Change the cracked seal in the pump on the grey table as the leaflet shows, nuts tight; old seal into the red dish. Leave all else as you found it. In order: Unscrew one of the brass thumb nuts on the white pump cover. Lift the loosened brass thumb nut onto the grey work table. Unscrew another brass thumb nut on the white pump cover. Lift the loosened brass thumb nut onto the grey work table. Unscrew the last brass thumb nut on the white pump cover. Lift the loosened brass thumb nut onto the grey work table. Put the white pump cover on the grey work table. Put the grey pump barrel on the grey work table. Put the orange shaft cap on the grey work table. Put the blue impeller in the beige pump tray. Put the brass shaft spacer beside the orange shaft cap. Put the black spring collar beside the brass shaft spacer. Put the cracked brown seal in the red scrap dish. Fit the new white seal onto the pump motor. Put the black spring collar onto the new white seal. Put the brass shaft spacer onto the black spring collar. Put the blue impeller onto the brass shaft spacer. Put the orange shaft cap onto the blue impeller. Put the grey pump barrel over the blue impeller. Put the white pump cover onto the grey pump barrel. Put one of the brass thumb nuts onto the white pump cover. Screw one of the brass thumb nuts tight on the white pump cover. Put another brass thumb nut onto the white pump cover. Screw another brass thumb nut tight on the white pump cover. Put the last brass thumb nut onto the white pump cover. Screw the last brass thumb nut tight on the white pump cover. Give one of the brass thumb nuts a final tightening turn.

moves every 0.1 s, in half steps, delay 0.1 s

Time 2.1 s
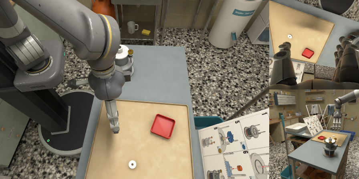C558 R478624314500600500486500599152t500408676i530590678m500590678r470590678e396533366

hold
Ri500503499r500503499
Ri500513494r500513494
Ri500520490r500520490
Ri500528482r500528482
Ri500522485r500522485
Ri500515489r500515489
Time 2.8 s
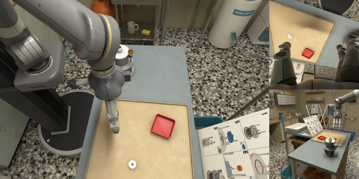C558 R478624314500600500486500599152t500407676i530618663m500590678r470618663e396533366

Ri500507494r500507494
hold
Rt500501500m500499500
R500494508t500509500m500491500
R500488523t500512500m500488500
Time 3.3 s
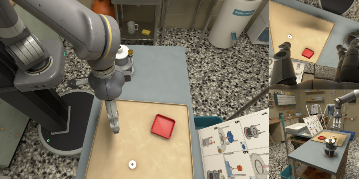C558 R478624314500600500486500599152t500408676i530621660m500589678r470621660e396533366

R497478542t500511500m500489500
R496470559500502500500t500509499m500490499
R496466578500504500500t500508499m500489499
R499466596500504500500t500507499m500489499
R499468608501504502500t500506500m500488500
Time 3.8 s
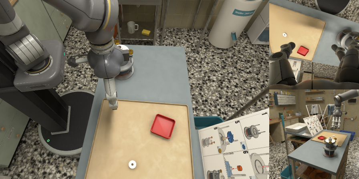C558 R477616333501600499489501599120t500425676i530621661m500568678r470621661e389531376

R498472615501506502500t500507500m500487500
R501476616502506499500t500508500m500487500
R501482616502504499500t500509500m500488500
R500488612502504501500t500509500m500488500
R500494606t500509500m500495500
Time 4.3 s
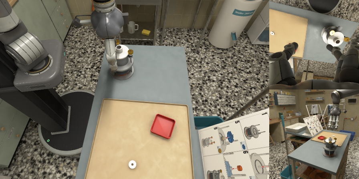C558 R477610366500600499494501600092t500435676i530621661m500550678r470621661e380529385

R501498593502502501500t500509500m500495500
R501498579t500510500m500496500
R501498564t500510500
R501500549t500510500
R501500535t500501500m500498500
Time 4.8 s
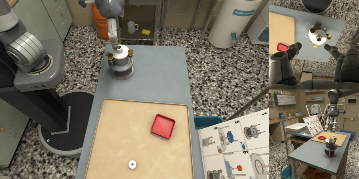C558 R477610386500600500495500600073t500448676i530621661m500544678r470621661e379529387

R501500520t500503499i500502498m500492499r500502498
R500500508t500504500i500504496m500499500r500504496
R499500504500500500500m500501500
Rt500502500m500500501
Rt500503500i500503497m500502500r500503497
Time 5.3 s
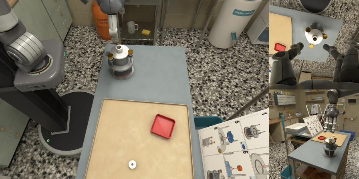C558 R477610390500600500495500600066t500452676i530620661m500542678r470620661e379529388

Rt500502500
Ri500503497m500502500r500503497
Ri500503497r500503497
Ri500503497r500506494
R500498500t500501500i500507494m500499500r500507494
R499490498t500509500m500491500
R497476497t500512500m500488500
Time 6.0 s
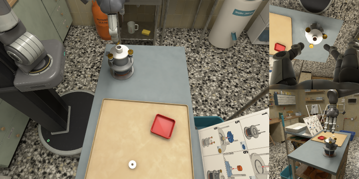C558 R477609390500600500495500600066t500454676i530617663m500543678r470619662e379529388

R492480492500526500500t500512500m500488500
R484502486500564500500t500502500m500498500
R483516484500588500500t500506499i500499501m500492498r500499501
R488518487500596500500t500501500i500500499m500499500r500500499
R491516488500598500500t500506499i500499501m500492499r500499501
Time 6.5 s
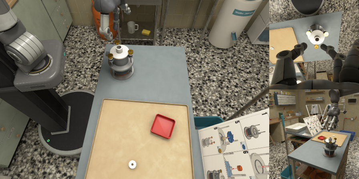C558 R474608386500600500545500589041t500465676i530624658m500530677r470624658e375529389

R491516490500598500500t500503500i500501499m500500501r500501499e494500514
R490516492500598500500t500504499i500502498m500496499r500502498
R492516492500598500500t500508498i500499501m500489497r500498501
R492516492500598500500t500500501i500503497m500501501r500503497
R491518490500598500500t500499501
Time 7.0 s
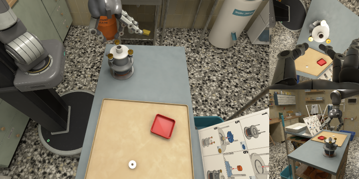C558 R471613384500600500599500514027t500472675i530621661m500522676r470619662e374529392

R492520492500596500500m500507502r500503497
R492524492500596500500i500504496r500503497
R492532492499570498500r500503497
R492538492499532498500r500506494
R495532495500508500500i500503497
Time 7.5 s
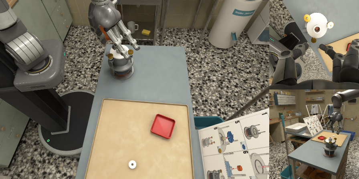C558 R469620381500600500579500439035t500470676i530622660m500528678r470618663e373529393

R498522499
R500512500
R500504500i500503497
R500502500
hold
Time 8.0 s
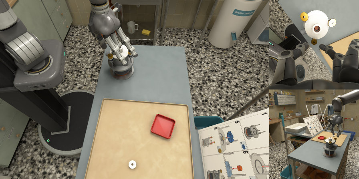C558 R468625381500600500579500438035t500470676i530620661m500528678r470619662e374529392

Ri500503497
hold
Ri500503497
Ri500503497
Ri500503497
Ri500503497
R500500500500502500500t500501500i500508493m500499500
R500502500500526500500t500509500i500508493m500491500
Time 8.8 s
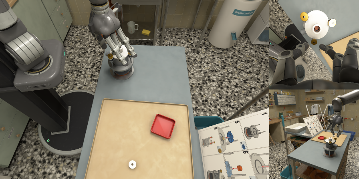C558 R468625381500600500578500438035t500470676i530617664m500528678r470619662e374529392

R499504498500562500500t500512500m500488500
R499506498500584500500t500512500m500488500e501502510
R500506500500590500500t500505498m500492497r500505495
R500506500500590500500t500518493i500501499m500473488r500503498
R500506500500590500500t500504499i500504497m500494498r500506495
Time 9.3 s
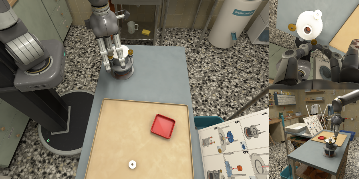C558 R468626381500600500523500403009t500482675i530621660m500514677r470619662e374530394

R500506500500590500500t500516494i500501499m500478490r500503497
R500506500500588500500t500497503i500504496m500508505r500504496
R500506500499588498500t500498501i500501499m500504503r500501499
R500506500499590498500t500495502i500502498m500508504r500503498
R501506502500590500500t500498501e503500512
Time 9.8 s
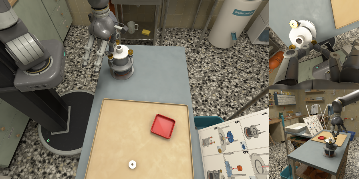C558 R468628381500600500440500420001t500485675i530623658m500510677r470624658e375530394

R500506500500590500500t500499501i500501499
R499508498500590500500
R500512500500588500500
R500512500500538500500r500502498
R500508500500460500500
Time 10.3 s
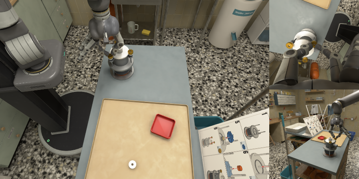C558 R468630381500600500401500488007t500484676i530624657m500513678r470623658e376530396

R500508500500412500500
R502508499500400500500
R502506499500400500500
R502506499500400500500
R502506499500402500500m500502502
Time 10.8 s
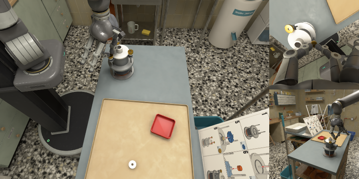C558 R468631381500600500439500421006t500484676i530624657m500513677r470623659e376530394

R502506499502402499500
R501506502502402499500
R501506502500402500500m500503502
R501508502500402500500
R500508500502402499500m500503503e502500499
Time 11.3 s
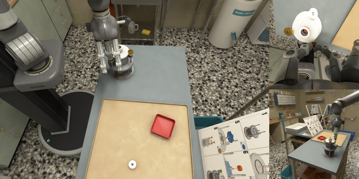C558 R468631381500600499536499407006t500484676i530624657m500513677r470623659e375529392

R500506500502402501500m500504503e502500501
R501506502501402502500
R499508502500402500500
R499508502500400500500m500505503
R499508502501402502500m500506503
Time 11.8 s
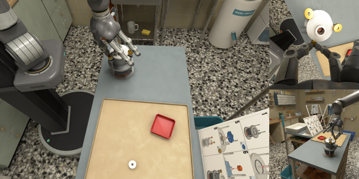C558 R468630381501600500594499465005t500484676i530624657m500512678r470623659e375529392

R500508500501402502500
R498508501501402502500m500506503
R498508501501402502500m500507503
R498508501499402502500
R498508501499402502500
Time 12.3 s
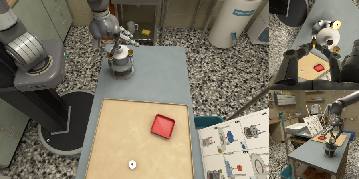C558 R468630381501600500579499562006t500484676i530624657m500513678r470623659e375529390

R498508501501402502500
R498508501501402502500m500507503
R498508501499402502500
R498508501499402502500
R498510501499402502500
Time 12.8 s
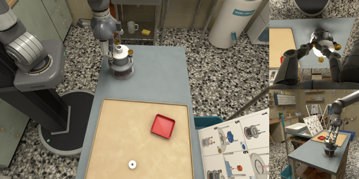C558 R469630381500600500506500600007t500484676i530624657m500514678r470623659e375529389

R498510501500402500500
R498508499500408500500m500507502
R498508499498440501500
R498510499499478502500
Rm500506503
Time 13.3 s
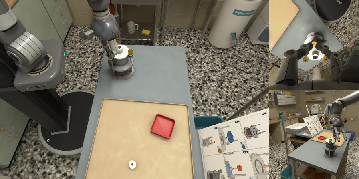C558 R468630381500600500438500579007t500484676i530624657m500514677r470623659e375529388

R498508499
R498506499498502501500
R498498499498524501500
R498488499500552500500e495500512
R498488501500576500500
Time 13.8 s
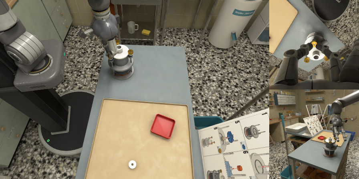C558 R468629381500600500456500590012t500484676i530624657m500519680r470623659e375529389

R500494500500590500500m500497499
R502498499500594500500m500495498
R499500498500596500500m500495498
R498500501500596500500
R500500500500594500500m500498499
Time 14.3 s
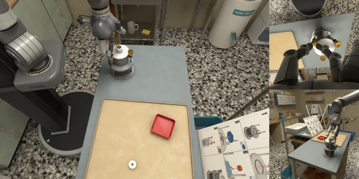C558 R468628381500600500535500594008t500484676i530624657m500515679r470623659e375529390

R500500500500594500500
R500500500500596500500
R500500500500594500500
R500500500500594500500
R500500500500596500500e499502511
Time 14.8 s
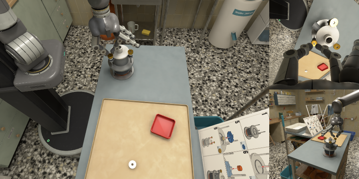C558 R468628381500600500596500528007t500484676i530624657m500514678r470623659e375529391

R500500500500596500500
R500500500500594500500
R500500500499594498500
R500500500499594498500
R499500502500594500500
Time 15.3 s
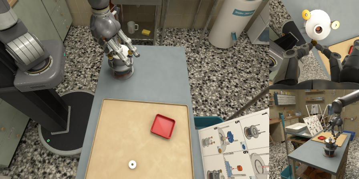C558 R468628381500600500574500432007t500484676i530624657m500514678r470623659e375530393

R500500500500594500500
R502500499500596500500
R500500500500596500500e501500512
R500500500500594500500
R500500500500594500500
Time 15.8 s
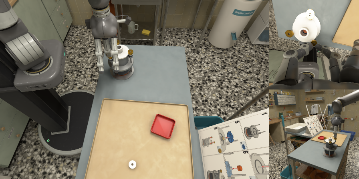C558 R468628381500600500499500400007t500484676i530624657m500514678r470623659e375530394

R500502500499594498500
R500504500499596498500
R500506500500596500500
R500508500500594500500e505502511
R500510500500594500500e506502515
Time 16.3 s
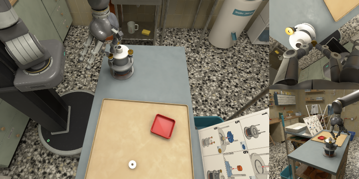C558 R468630381500600500414500449007t500484676i530624657m500514678r470623659e376530397

R500510500500550500500
R500508500500468500500
R502508499500414500500
R502508499500400500500m500501501
R502506499500400500500
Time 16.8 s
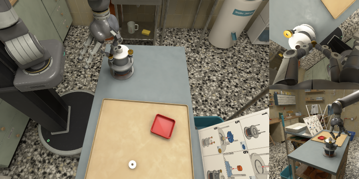C558 R468630381500600500431499428006t500484676i530624657m500513677r470623659e376530396

R502506499502400499500m500502502
R502506501502400499500
R502506501500400500500
R501506502500402500500
R501506502502402499500m500503503
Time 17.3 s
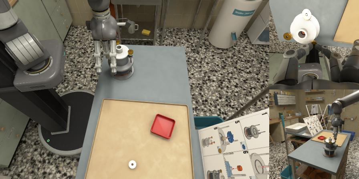C558 R468630381500600499509499400006t500484676i530624657m500513677r470623659e376530393

R500508500502400499500
R500508500501400502500
R501508502501402502500
R499508502501402502500m500504503
R499508502501400502500m500505503
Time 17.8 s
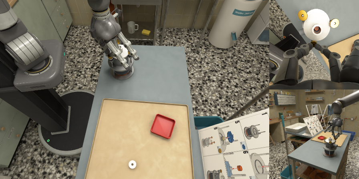C558 R468630381501600499585499448005t500484676i530624657m500512678r470623659e375529392

R499508502501402502500e504500499
R498508501501402502500m500505502e504500501
R498508501501402502500m500506502
R498510501501402502500
R498508501501400502500
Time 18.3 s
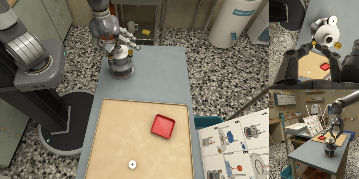C558 R469630381501600500589499547006t500484676i530624657m500513678r470623659e375529391

R498508501501400502500m500506503
R498508501499402502500
R498508501499402502500
R498508501499402502500
R498508501501402502500
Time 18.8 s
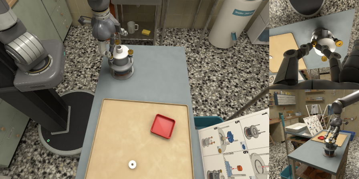C558 R468630381501600500524500597007t500484676i530624657m500514678r470623659e375529390

R498510501500400500500
R498508499498400501500
R498508499498408501500
R498510499499444502500
R498510499499480502500
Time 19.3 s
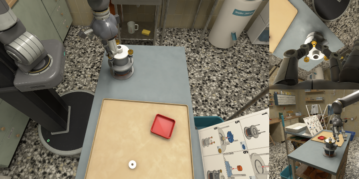C558 R468630381501600500441500580007t500484676i530624657m500514678r470623659e375529389

hold
Rm500506503
R499508498500504500500
R499498498500528500500
R499488498498556501500
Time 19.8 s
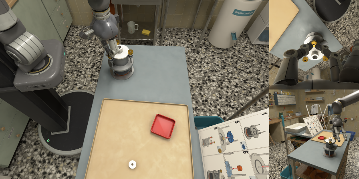C558 R468630381500600501446499584009t500484676i530624657m500515679r470623659e375529389

R500488500498578501500m500503501e495500512
R498494501500590500500m500497498
R499500498500594500500m500495498
R500500500500596500500m500496498
R500500500500596500500
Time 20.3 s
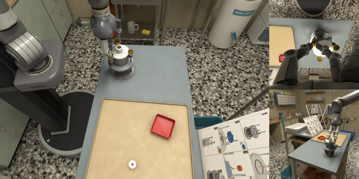C558 R468628381500600500519500598008t500484676i530624657m500515679r470623659e375529390

R500500500500594500500
R500500500500594500500
R500500500500596500500
R500500500500596500500
R500500500499594498500
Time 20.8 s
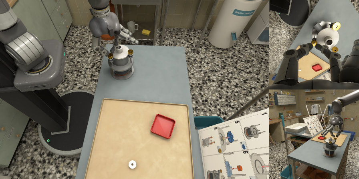C558 R468628381500600500594500535007t500484676i530624657m500514678r470623659e375529391

R500500500499594498500e497502513
R498500501500596500500
R500500500500596500500
R500500500500594500500
R500500500502594499500
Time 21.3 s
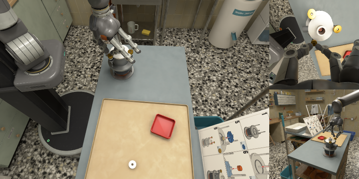C558 R468628381500600500584500446007t500484676i530624657m500514678r470623659e375530393

R500500500502594499500
R500500500500594500500
R500500500500596500500e502500514
R500500500500596500500
R500500500500594500500
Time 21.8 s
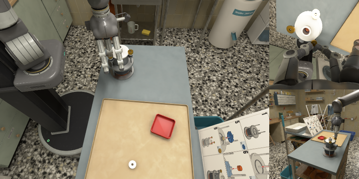C558 R468628381500600500515500401007t500484676i530624657m500514678r470623659e375530395

R500500500498594501500
R500502500498594501500
R500504500500594500500
R500506500500596500500e503504518
R500508500499596498500
